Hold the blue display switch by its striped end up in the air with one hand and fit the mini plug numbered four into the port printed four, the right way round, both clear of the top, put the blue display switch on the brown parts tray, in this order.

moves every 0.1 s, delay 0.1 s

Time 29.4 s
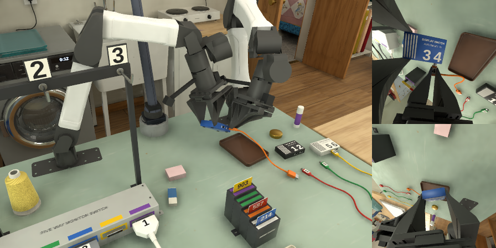C533 R515614433539590482435541564049 L529617434470583452570553548010

R518483484494505488500 L489508521510503505500
R526476477492507483500 L485510530514504507500
R534467469490510478500 L480512539518505510500
R541457461487513472500 L476513549523507512500
R547448455485515467500 L472514557527508514500
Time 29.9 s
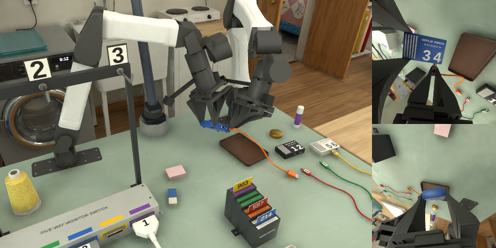C533 R515614433540590481436542564049 L528617434469583453569553548010

R548446454484515467500 L472513559527507514500
R547446455485515467500 L473513559527507514500
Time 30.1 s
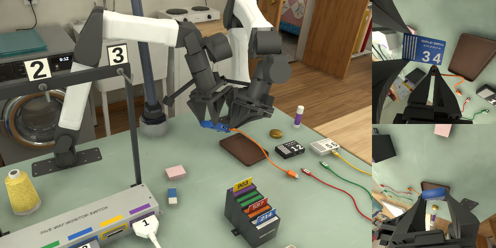C533 R516614433540590481436542564049 L528617435469583453569554548010

R547446455
hold
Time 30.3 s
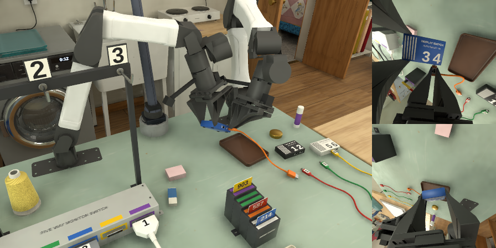C533 R516614432540590481436542564049 L528618435469583453569554548010

R548444453485516466500 L472513560528507514500
R551437448483518462500 L469514568532508516500
R554428441481521458500 L466514577536509518500
R557419435479524454500 L463514585539509520500
R560410430477526450500 L461514593543510522500
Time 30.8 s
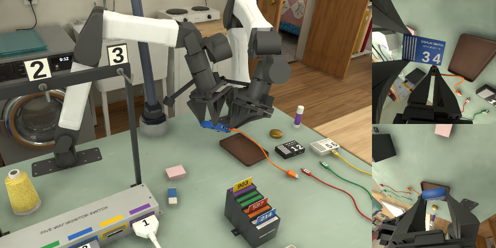C533 R516614432541589480437543564049 L527618436468582453569554548010

R561402425476528447500 L459513599546510523500
R562395420475531444500 L457512605549511524500
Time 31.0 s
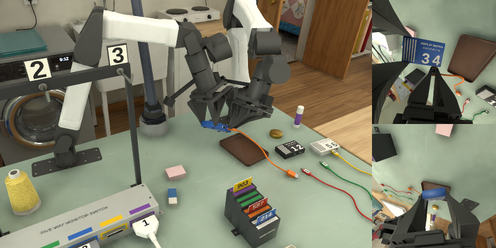C533 R516614432541589480437544564049 L527618436467582453569554548010

R563388416473533441500 L455512610552511525500
R564382412472534439500 L454511614554511526500
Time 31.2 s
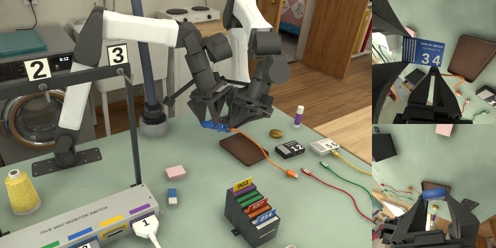C533 R516613432541589480437544564049 L527618436467582454569555548010

R564381412472534438500 L454509614554511526500
R563385414473533440500 L456509611553511525500
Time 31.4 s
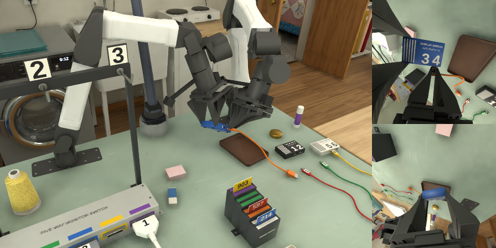C533 R516614432541589480437543564049 L527618436467582453569555547010

R559400426476529446500 L461511598547510522500
R554417439479523454500 L466513585541509518500
R548434450483518462500 L472513569533508515500
R540451462487513471500 L477513554526506511500
R530466475491509479500 L483509538518504508500
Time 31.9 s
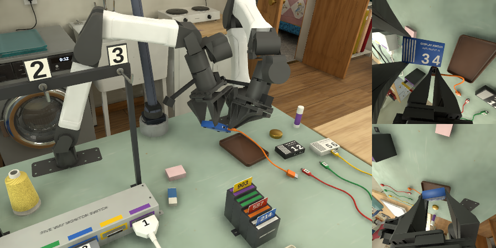C533 R516614433540590481436542564049 L528618435469582453569554548010

R519481487495505488500 L489506522511503504500
R506494499499501496500 L497500506503501501500
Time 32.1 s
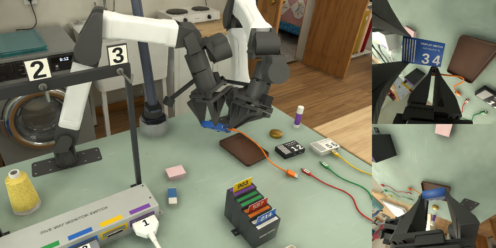C533 R516614433540590481436542564049 L528618435469582452569554548010

R494504508502498504500 L502495494497499498500
R492506510502498505500 L503494492496498498500
L503494492
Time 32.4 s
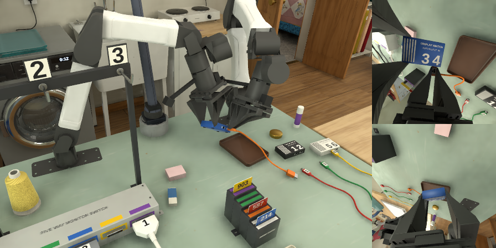C533 R515615434539590483435540564049 L529618434471582452569553549010

L502494493496499498500
L502494493
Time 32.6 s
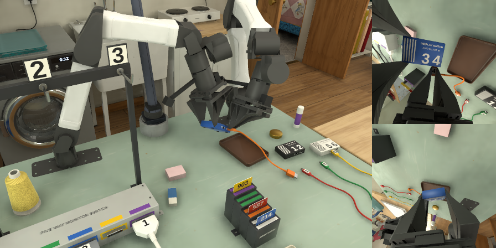C533 R515615434539590483435541564049 L528618435471583452570553549010

hold
R494505505 L502494493
R499501501500500501500 L499497499499500500500
R504496497499501498500 L497498504501501501516
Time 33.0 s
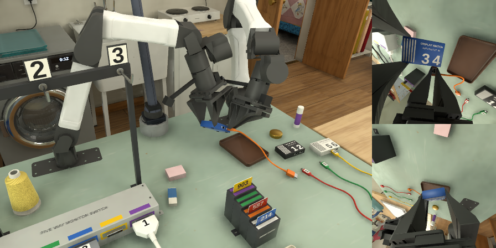C533 R515615434539590482435541564049 L528618435471583452570553549010

R505496497499501497500 L497499505502501502500
hold
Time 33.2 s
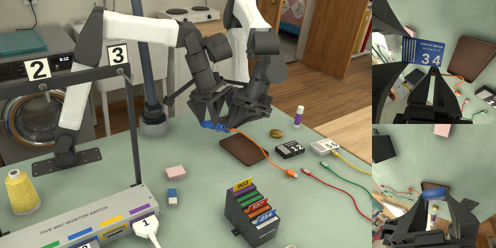C533 R515614433539590482436541565049 L528618435471583452570553549026

L497499503501501501500
R505496499 L497499504
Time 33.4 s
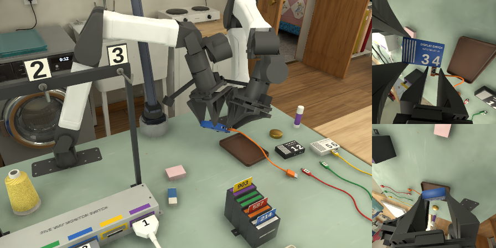C533 R515615433539590482436541565049 L528618435470583452570553548026

L499496505
L501492507
L503487509
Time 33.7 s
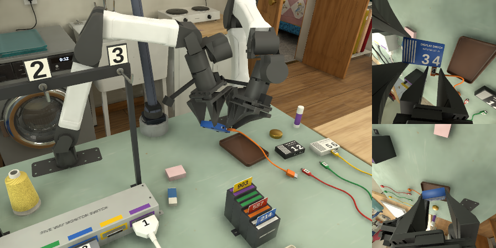C533 R515615433539590482436541565049 L528617436470583452570553548026

L506484509
L514481506
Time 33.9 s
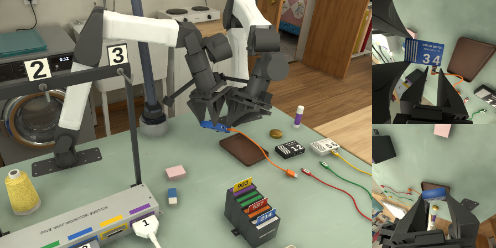C533 R515615433539590482436541565049 L529615437470583453570553549026

R506496499499501497500 L522480503
R509499501501506494500 L534484502
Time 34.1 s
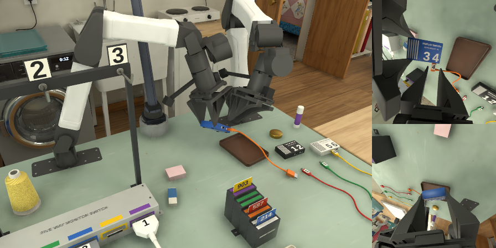C533 R515615434539590482435541564049 L532612438470583453570553549026

R514502502504512491500 L545490503
R518506505507518487500 L554495505
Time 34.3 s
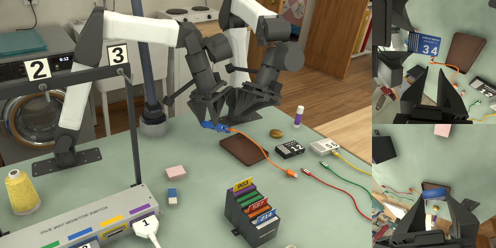C533 R516615434541589481440542568049 L539609439470583453570553548026

R519509509508522485500 L557497506
R520511508509525484500 L550497506
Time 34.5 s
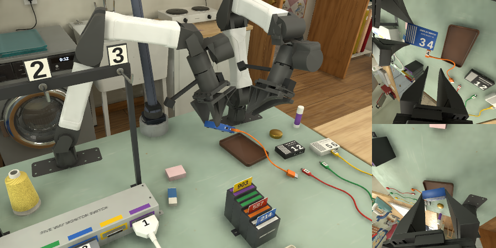C533 R519616435545587481451542576049 L550609440470583454570552548026

R520512509509525484500 L539497505
R520512510509525484500 L523498503
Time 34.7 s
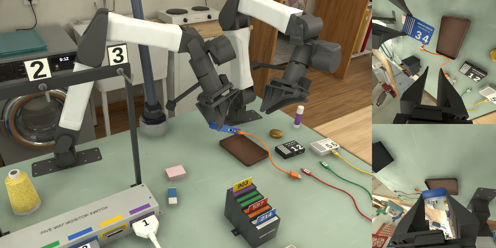C533 R523620437551583477473540588049 L561608442470583454570552548026

R520511510509525484500 L510499501
R520511509510525484500
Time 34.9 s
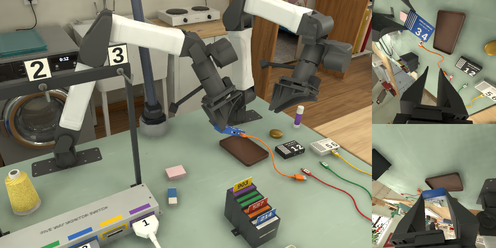C533 R525622439553581475487537592049 L563608442470583453570553548026

R520511509510525484500
R520512509509525483500
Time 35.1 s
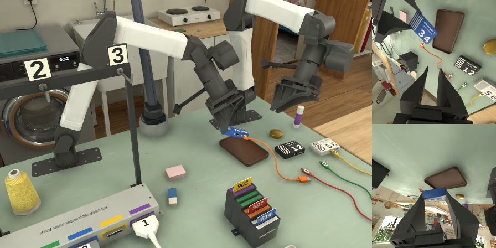C533 R529624441557577471510529595049 L563609442470583454570553549026

R520513510509525483500
R519513510509525484500
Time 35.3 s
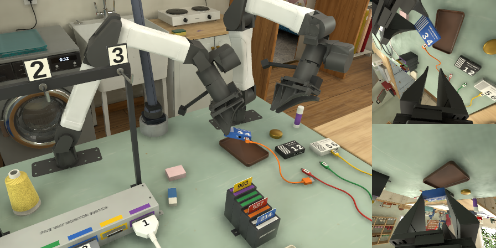C533 R532627443559574467523524594049 L563609442470583454570553549026

R519512509510525484500
R517508508508522486500
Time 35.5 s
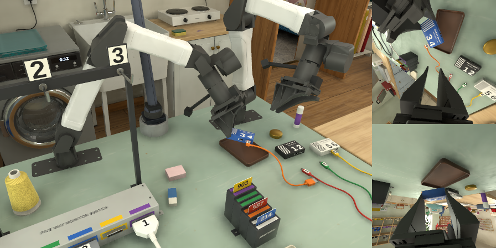C533 R534630445559571462540515591049 L563609442470583454570553549026

R516504506507518487500
R512499504
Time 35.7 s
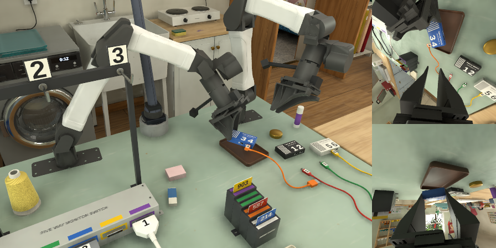C533 R537632446558569458553507585049 L563609442470583453570553549026

R508496502502505494500
hold
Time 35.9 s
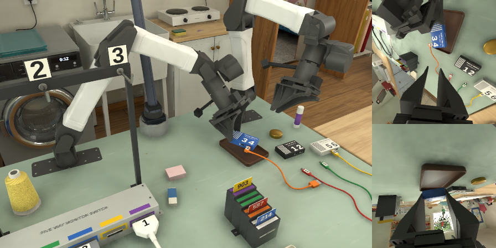C533 R538633447559568456558503582049 L563609442470583453570553549026

hold
hold
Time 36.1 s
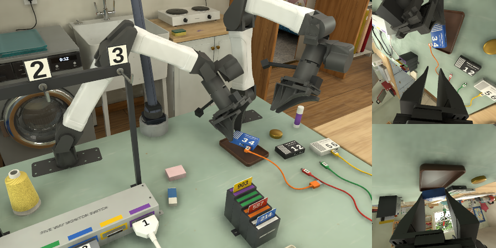C533 R538633447559568456558502581049 L563609442470583453570553549026

R504500504499501497500
R503506507498501496500
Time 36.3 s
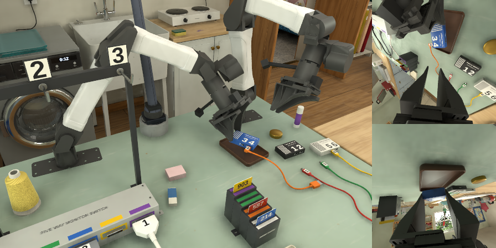C533 R538633447559568456558502581049 L563609442470583454570553549026

R502510508
R502513505499501497500
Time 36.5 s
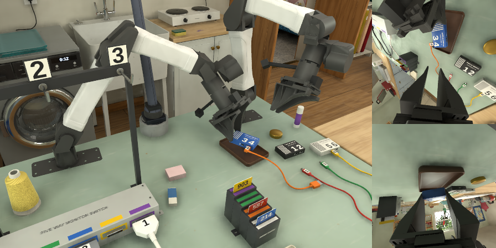C533 R538635449560567456558502581049 L563609442470583454570553549026

R503513502
R502512501
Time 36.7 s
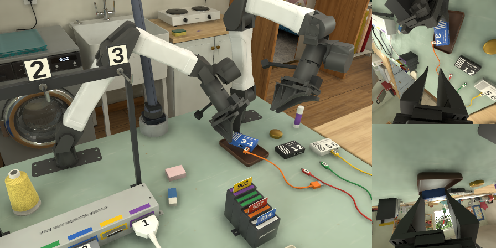C533 R538638449560566455558502581049 L563609442470583453570553549026

R502509500
R503505500
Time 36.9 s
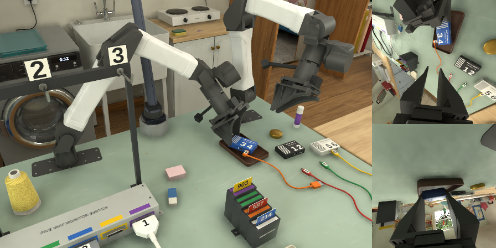C533 R537641450560566455558502581049 L563609442470583453570553549026

R503502500
R502500500499500498511
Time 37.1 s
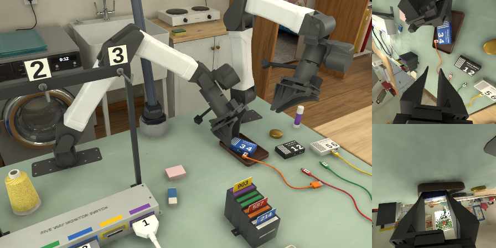C533 R538641450560566455558502581049 L563609442470583453570553549026

hold
R501501500
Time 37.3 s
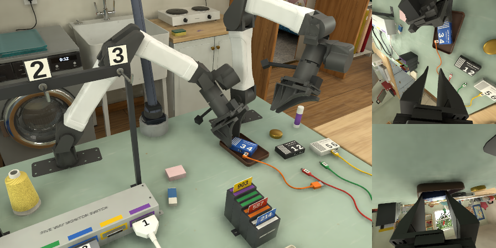C533 R538641450561565455558501581060 L563609442470583453570553549026

hold
R500500499
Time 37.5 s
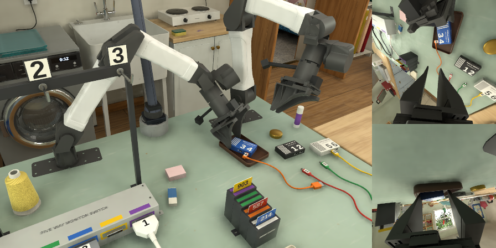C533 R538641449561565455558501581060 L563609442470583453570553549026

R500497499
R499493501
R498486501
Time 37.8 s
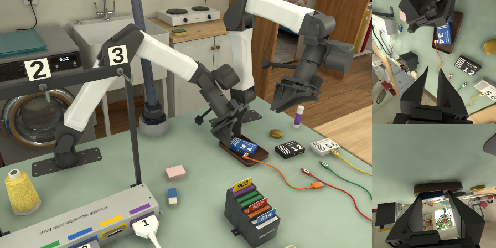C533 R538640450561565455558502581060 L563609442470583453570553549026

R497478501
R494470501
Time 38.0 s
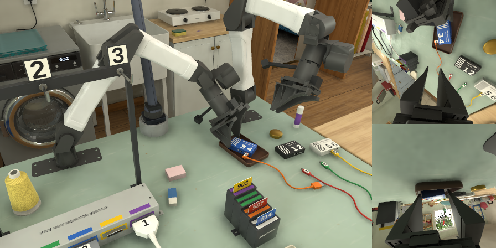C533 R537638450560566455558503581060 L563609442470583453570553549026

R491465501
R486461499
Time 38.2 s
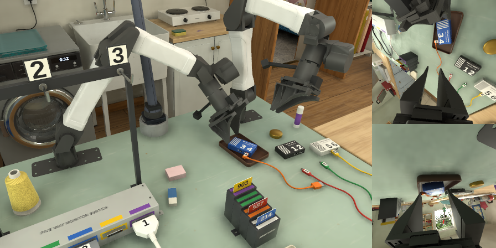C533 R535631450561565455558502581060 L563609442470583453570553549026

R482460498
R482463497
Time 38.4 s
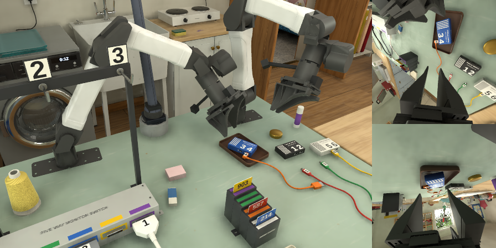C533 R532624449561565455558502581060 L563609442470583453570553549026

R484471497
R489483498
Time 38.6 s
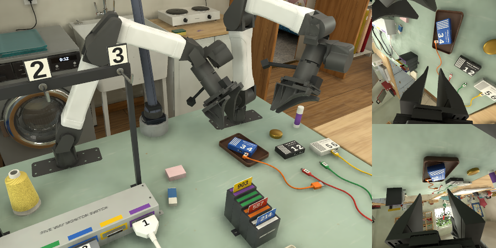C533 R530620449561565455558501581060 L563609442470583453570553549026

R494492499500501500500
hold
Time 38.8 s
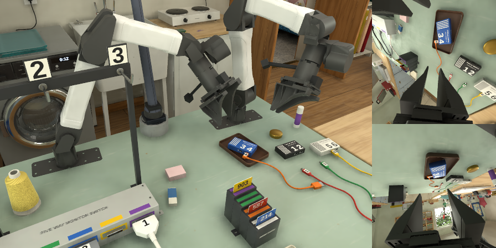C533 R529619449561565455558501581060 L563609442470583453570553549026

hold
R500497500
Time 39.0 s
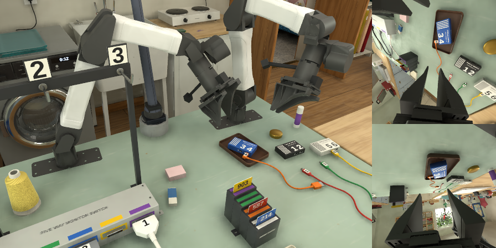C533 R528619448560566455559502581060 L563609442470583453570553549026

hold
hold
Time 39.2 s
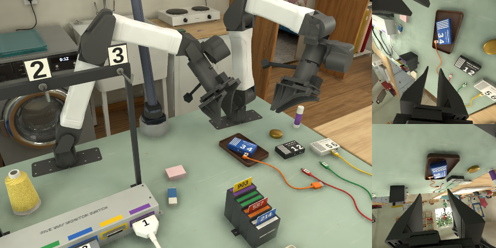C533 R528619448560566455559502581060 L563609442470583453570553549026

hold
hold
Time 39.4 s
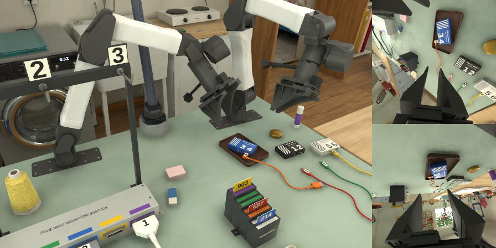C533 R528619448561566455559502581060 L563609442470583453570553549026

hold
hold
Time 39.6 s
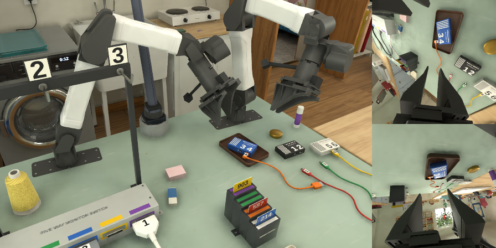C533 R528619448561566455559502581060 L563609442470583453570553549026

done
